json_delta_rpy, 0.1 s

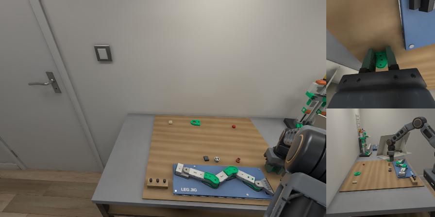R 453 -295 21, 0 0 -100, 17 99 0, 28. Base. Camera 28 173 622, 82 6 -57, 7 -100 0

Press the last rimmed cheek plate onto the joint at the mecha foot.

{"arm": {"position": {"x": 0.1, "y": 0.0, "z": 5.1}, "grip": 0.00}}
